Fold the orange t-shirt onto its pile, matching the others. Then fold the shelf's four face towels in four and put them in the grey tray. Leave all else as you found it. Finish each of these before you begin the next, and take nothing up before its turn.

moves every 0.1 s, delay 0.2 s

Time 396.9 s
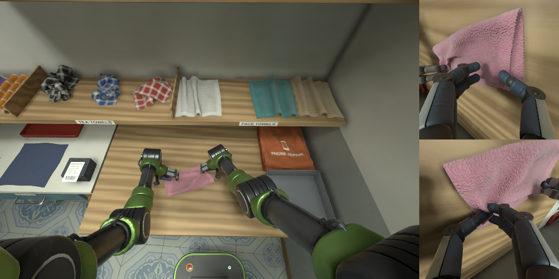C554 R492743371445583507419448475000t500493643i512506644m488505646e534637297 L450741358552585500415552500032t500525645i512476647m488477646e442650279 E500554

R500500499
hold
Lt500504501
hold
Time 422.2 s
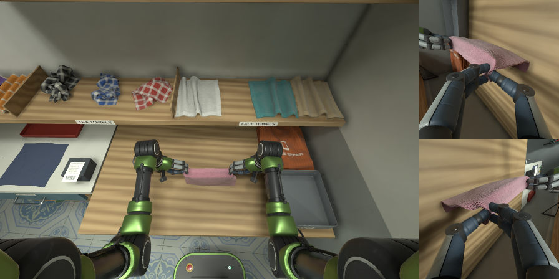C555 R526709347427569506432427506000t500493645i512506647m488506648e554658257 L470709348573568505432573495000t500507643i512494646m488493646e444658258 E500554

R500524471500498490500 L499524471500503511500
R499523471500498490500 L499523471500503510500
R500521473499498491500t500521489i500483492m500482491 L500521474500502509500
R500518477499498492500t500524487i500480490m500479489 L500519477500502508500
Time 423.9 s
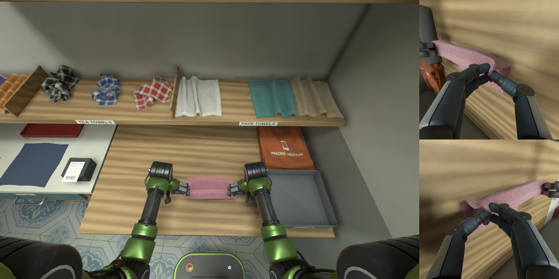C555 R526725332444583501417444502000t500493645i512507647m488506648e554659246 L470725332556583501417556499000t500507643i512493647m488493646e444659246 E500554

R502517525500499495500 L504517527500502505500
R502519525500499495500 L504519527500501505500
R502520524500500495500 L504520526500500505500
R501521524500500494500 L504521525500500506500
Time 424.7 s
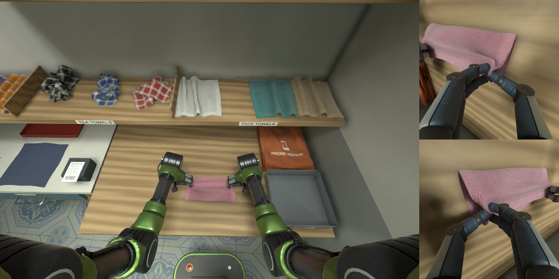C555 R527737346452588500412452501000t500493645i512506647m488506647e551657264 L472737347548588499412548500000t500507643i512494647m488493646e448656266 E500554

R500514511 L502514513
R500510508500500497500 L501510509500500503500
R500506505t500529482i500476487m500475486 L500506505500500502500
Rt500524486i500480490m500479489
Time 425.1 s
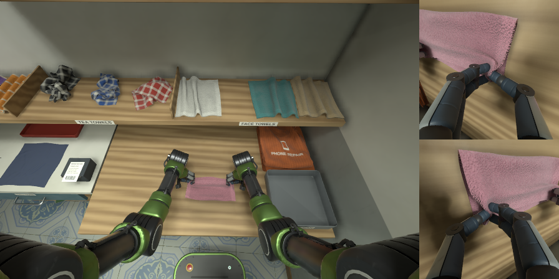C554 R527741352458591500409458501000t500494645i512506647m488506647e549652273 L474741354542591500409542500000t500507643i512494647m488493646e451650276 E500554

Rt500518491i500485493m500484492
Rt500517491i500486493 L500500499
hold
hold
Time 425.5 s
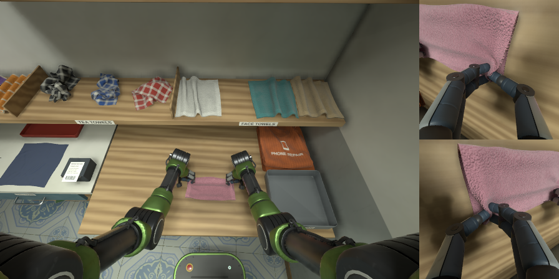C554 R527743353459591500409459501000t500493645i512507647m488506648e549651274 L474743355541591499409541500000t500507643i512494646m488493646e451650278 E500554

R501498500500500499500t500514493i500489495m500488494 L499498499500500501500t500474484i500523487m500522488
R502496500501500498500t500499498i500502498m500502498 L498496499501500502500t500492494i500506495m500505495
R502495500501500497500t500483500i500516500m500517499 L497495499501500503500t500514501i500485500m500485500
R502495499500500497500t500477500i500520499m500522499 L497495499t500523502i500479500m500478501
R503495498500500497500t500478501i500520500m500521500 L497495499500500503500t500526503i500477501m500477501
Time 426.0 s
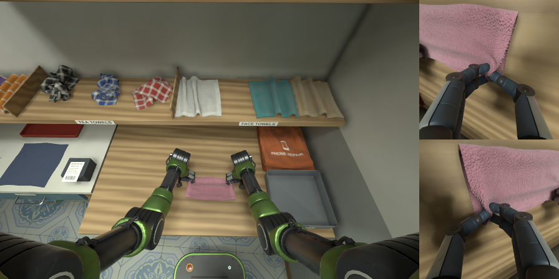C554 R528742353460592501408460501004t500490644i512511646m488510647e549651274 L473742355539592500408539500000t500508642i512491646m488491645e451650277 E500554

R503496499500500497500t500489500i500511500m500511500 L497496500t500515502i500486501m500486501
R504496499t500497500 L497496500500500503500t500504500i500495500m500496500
R504496499500500497500 L497496500t500499500
R504496499 L496496499500500503500
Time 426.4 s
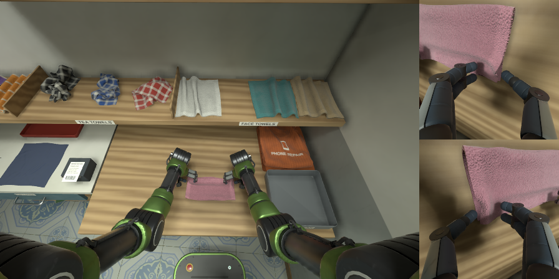C554 R529741353463593501407463501042t500470645i512529647m488529647e549652274 L472741356537593500407537500044t500531645i512471647m488470647e452650277 E500554

R504496499500500497500 L496496498
R504496499 L496496499500500503500
R504496499500500497500 L496495499
R504496499 L496495499500500503500
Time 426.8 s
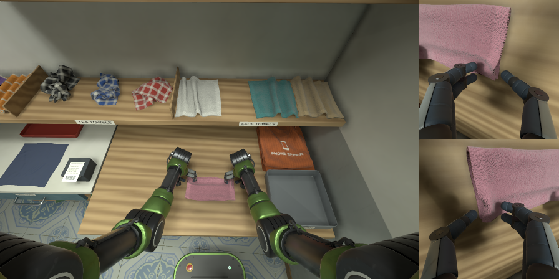C554 R530740353466594500406466501041t500470645i512529647m488529647e549652273 L471740355534594500406534500042t500530645i512471647m488471647e452650276 E500554

R504496499500500497500 L496496499
L497497499
L499498499500500501500
hold
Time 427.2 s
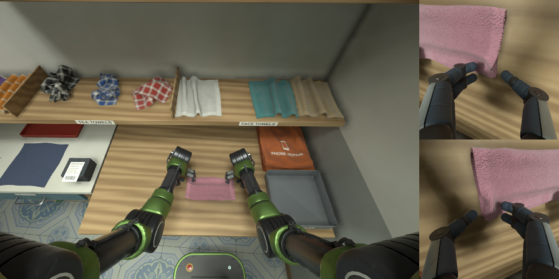C554 R531739353469595500405469501041t500470645i512529647m488529647e549652273 L470739356532595500405532500042t500530645i512471647m488471647e452651276 E500554

L500499499
R500499499
hold
R500498499t500496500i500504500m500504500
R503496498500500501500t500493500i500507500m500507500 L500498498
R507492496500500503500 L500496496501500501500
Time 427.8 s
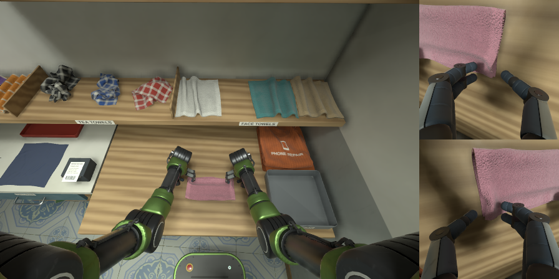C554 R532739353469595500405469501042t500470645i512529647m488529647e549652273 L470739356531595500405531500042t500530645i512471647m488471647e452651276 E500554

R513488494500500505500 L500493494
R519484492500500507500 L500491492501500502500
R525479490501500509500 L500491490500500503500
R530476488500500511500 L500492488500500504500
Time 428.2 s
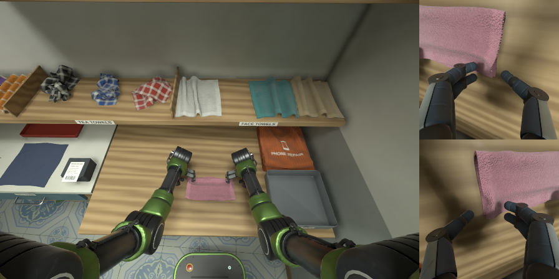C554 R533737352467594500406467501054t500464645i512535647m488535647e550652271 L470738355531595500405531500042t500530645i512471647m488471647e452651274 E500554

R533474487501501512500 L501494487500500505500
R535474486500502512500 L502497485500501506500
R536475485501503512500 L504498485500501507500
R536476485500504512500 L505499485500500507500
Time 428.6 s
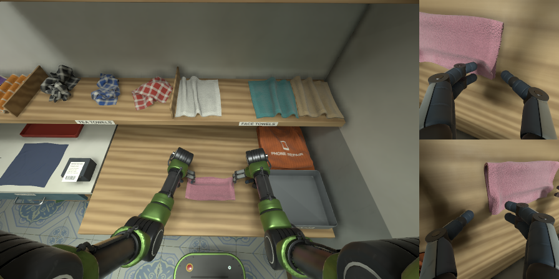C554 R543729349455589501411455501055t500464645i512535647m488535647e555655263 L470735351526596500404526500042t500530645i512471647m488471647e451653270 E500554

R533479485500504510500 L506500485500500507500
R529481487500503509500 L505500487500500506500
R522486490501502507500 L505500489500500505500
R517489492501502505500 L503500492
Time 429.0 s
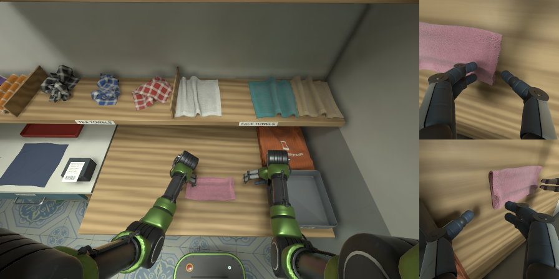C555 R553724345444583503417444504055t500464645i512535647m488535647e557658258 L470738347519598500402519501042t500530645i512471647m488471647e452656267 E500554

R510494495500501503500 L502500494500500502500
R505496497
hold
hold
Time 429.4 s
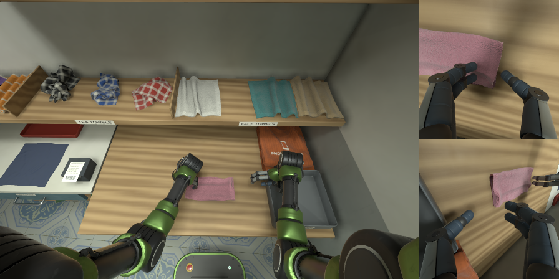C555 R558721343440580505421439506055t500464645i512535647m488535647e557658257 L471738344515599500401515501042t500530645i512471647m488471647e452656266 E500554

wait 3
R499499499
hold
hold
L500502500
L500506500500500501500
L500510501500500503500
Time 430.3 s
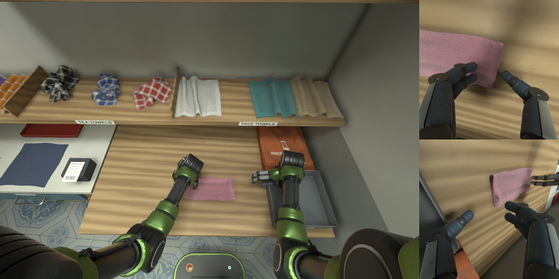C555 R559720342440580504421439506055t500464645i512535647m488535647e558658257 L471738344515599500401515501042t500530645i512471647m488471647e452656266 E500554

L500514501500500504500
L500516501500499504500
L500517501500499504500
L500515501
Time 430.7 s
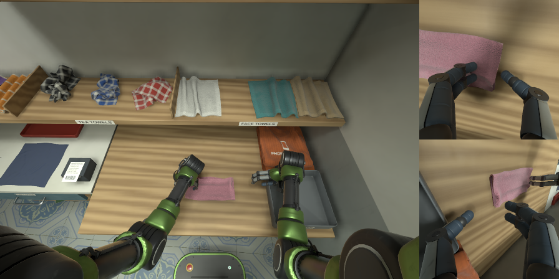C555 R559720342440580504421439506055t500464645i512535647m488535647e558658257 L471741345512599500401512501042t500530645i512471647m488471647e454655269 E500554

L500511501500500503500
L500507500
hold
hold
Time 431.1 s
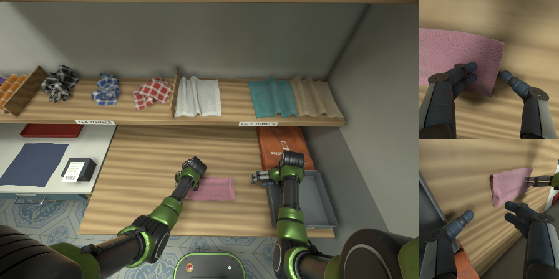C555 R559720342440580504421439506055t500464645i512535647m488535647e558658257 L471746345508600500400508500041t500530645i512471647m488471647e455654272 E500554

hold
Lm500499500
hold
hold
Li500499500
L499500499
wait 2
L499500499
hold
L499501499
hold
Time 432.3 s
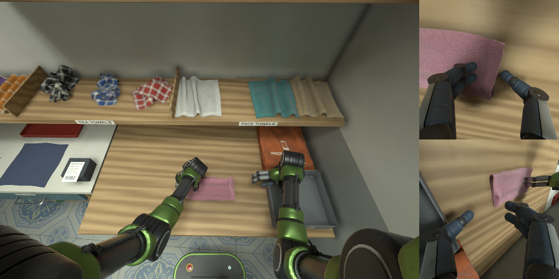C555 R559720342440580504421439506055t500464645i512535647m488535647e558658257 L471747345508600500400508500042t500530645i512470646m488471646e455654272 E500554

L499501499
L499501499i500501500
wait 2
L500501499
hold
Lm500501500
L499501499
hold
Li500501501
Lm500501501
L500501499t500495500i500505500m500505500
L502501499i500506500
L504501499501500499500t500495500m500506500
L504501499t500495500i500506500m500505500
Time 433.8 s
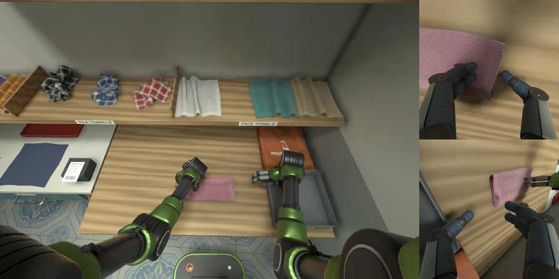C555 R559720342439579504421439506055t500464645i512535647m488535647e558658257 L471747346508600500400508500039t500528645i512472647m488472647e455654273 E500554

L504501498500500498500t500495500i500506500m500505500
L503501499500500498500t500495500i500505500m500505500
L503502499500500498500t500495500i500505500m500505500
L503501499500500497500t500495500i500505500m500505500
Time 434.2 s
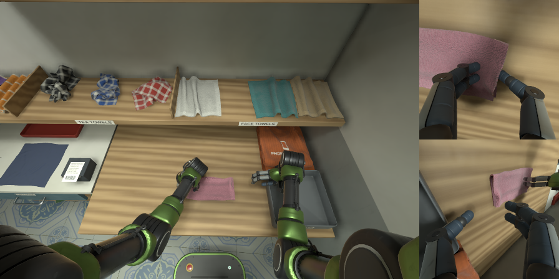C555 R559720343439579504421439506055t500464645i512535647m488535647e557658257 L473747345510600500400510500027t500522645i512478647m488478646e455654272 E500554

L503501499500500497500t500495500i500505500m500505500
L503501499500500496500t500495500i500505500m500505500
L503501499500500496500t500495500i500505500m500505500
L503502499500500496500t500495500i500505500m500505500
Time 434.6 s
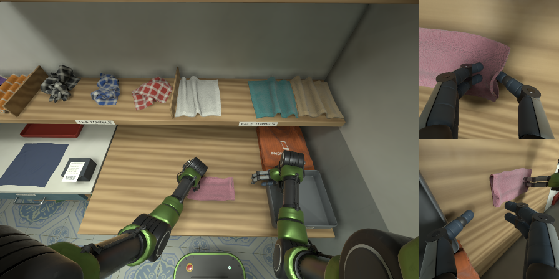C555 R559720342439579504421439506055t500464645i512535647m488535647e558658257 L474747346513599500401513500017t500517646i512482647m488482647e455654272 E500554

Lt500494500i500505500m500505500
L501501498500500498500t500494500i500506500m500505500
Lt500499500i500506500m500506500
L501502498t500499499i500507499m500506499
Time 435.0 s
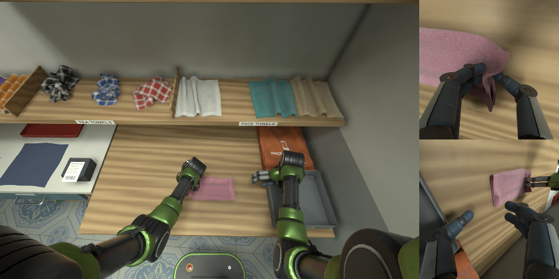C555 R559720342440580504421439506055t500464645i512535647m488535647e558658257 L475747346517599500401517500010t500513646i512486647m488486647e455654272 E500554

Li500508499m500507499
Li500508499m500507499
L499502498i500503498m500507499
Li500501499m500507499
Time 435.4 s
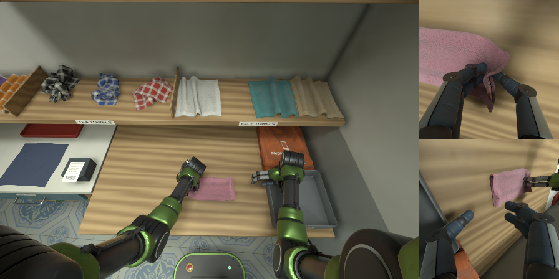C555 R559720343439579504421439506055t500464645i512535647m488535647e558658257 L476747346518598500402518500007t500513646i512489648m488489647e455654272 E500554

Lm500507499
Lt500493497i500507498m500507497
Lt500480490i500517492m500517491
Lt500470481i500526486m500525485
Lt500469480i500526485m500527484
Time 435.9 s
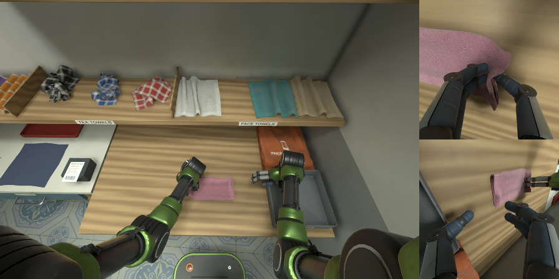C555 R559720343439579504421439506055t500464645i512535647m488535647e557658257 L475747346518598500402518500002t500511645i512492647m488493647e454654272 E500554

Lt500471481
hold
L499499498
L500496498500501499500
L501490498500501497500
L504484498500501496500
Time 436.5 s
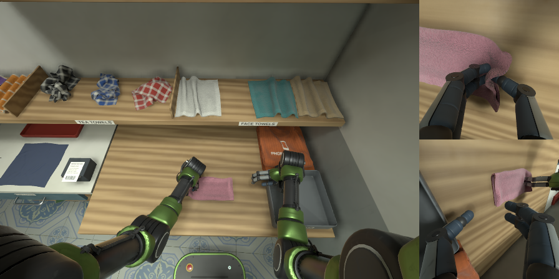C555 R559720343439579504421439506055t500464645i512535647m488535647e557658257 L475747346518598500402518500000t500508643i512494646m488494646e454654271 E500554

L507478498500500495500
L511474498500500494500
L516472498500500495500
R499500499 L521472499500500496500
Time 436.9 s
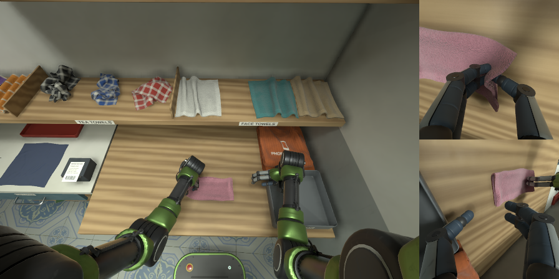C554 R559718342440580504421439506055t500464645i512535647m488535647e558656257 L478739345522598500402522501000t500507643i512495645m488495646e454653268 E500554

L520476499500500497500
L513484499
L506492499
L502497499
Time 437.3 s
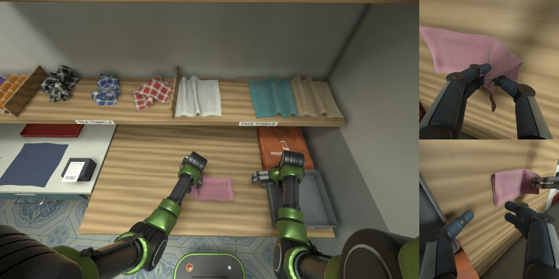C555 R559721342439579504421439506055t500464645i512535647m488535647e558658257 L483734345526597500403526501000t500507643i512495645m488495646e454656267 E500554

hold
hold
hold
hold
hold
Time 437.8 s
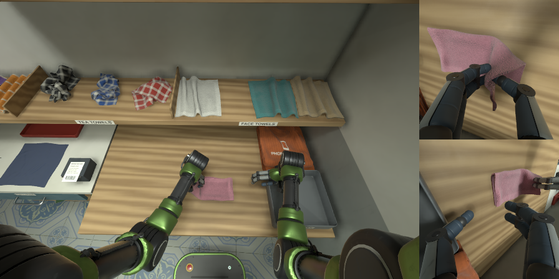C555 R559721342440580504421439506055t500464645i512535647m488535647e558658257 L484733345526596500404526501000t500507643i512495645m488495646e454656267 E500554

L497502500
L494505500
L489509500
L486512500500500501500
L482517500500500502500
L482521500500500503500
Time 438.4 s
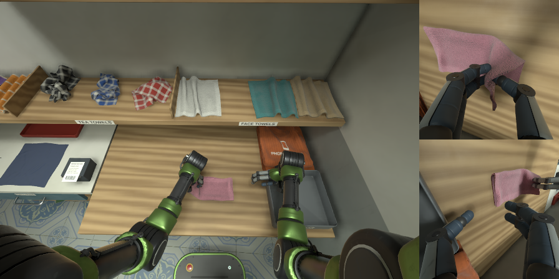C555 R559721342439580504421439506055t500464645i512535647m488535647e558658257 L482735345526596500404526501000t500507643i512495645m488495646e453656267 E500554

L483522499500500506500
L487521499501500508500
L490517499501500508500
L493513499501500507500
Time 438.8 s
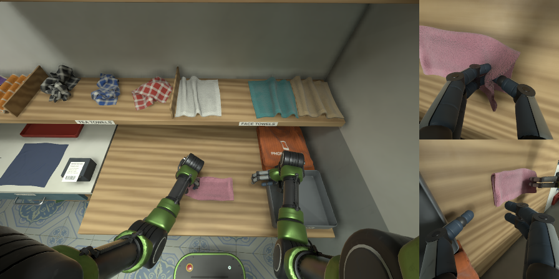C555 R559721342440580504421439506055t500464645i512535647m488535647e558658257 L476742345521598500402521501000t500507643i512495645m488495646e453655269 E500554

L496508499
hold
hold
hold
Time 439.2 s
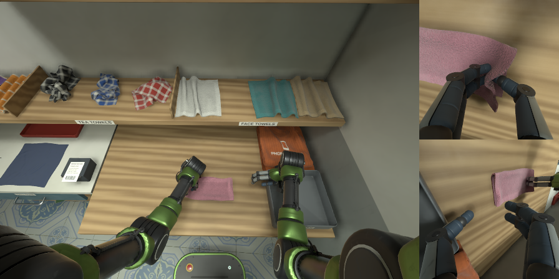C555 R559721342440580504421439506055t500464645i512535647m488535647e558658257 L475745345515599500401515501000t500507643i512495645m488495646e454655270 E500554

hold
L500499499500500503500t500476485i500520489m500521488
L501498499499500506500t500494495i500502496m500503495
L502498499t500516502i500482501m500482500
Lt500524503i500475502m500475501
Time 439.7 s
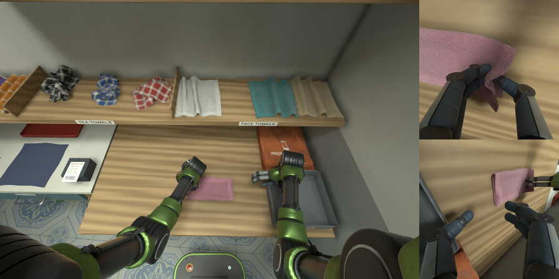C555 R559721342440580504421439506055t500464645i512535647m488535647e558658257 L475745345513599500401513501000t500507643i512495645m488495646e455654271 E500554

L500499499t500527504i500473502m500473502
L498499499t500515502i500486501m500485501
L496499499t500505500i500495500m500495500
L496500499
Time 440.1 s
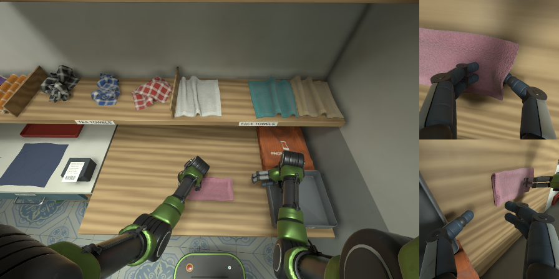C554 R559718342439579504421439506055t500464645i512535647m488535647e558656257 L475743345510599499401510501042t500530646i512471647m488471647e456651272 E500554

L496500499t500499500i500501500
L496500499t500499500
L496500499
L496499499
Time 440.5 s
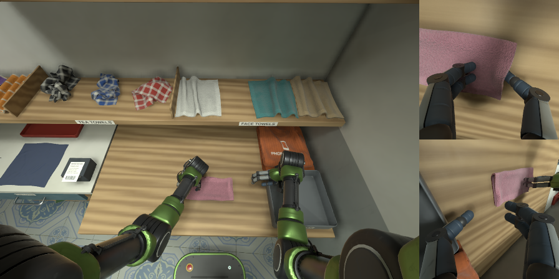C555 R559721342440580504421439506055t500464645i512535647m488535647e558658257 L474745345510599499401510501046t500532646i512469647m488469647e456654272 E500554

L496500499
L496500499
L495500499
L495500499
